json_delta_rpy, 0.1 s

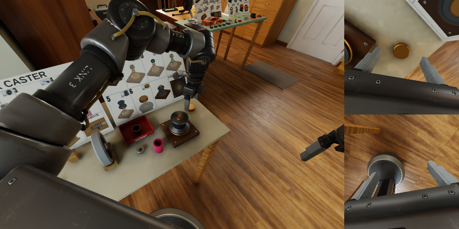R 392 -324 939, 0 0 -100, 0 -100 0, 110. L 628 87 825, 0 0 -100, 97 -24 0, 90. Base. Head 18 48. Camera 125 24 1288, 64 21 -74, 31 -95 0

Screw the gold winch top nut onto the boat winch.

{"left": {"position": {"x": 0.0, "y": -0.2, "z": -7.4}}}
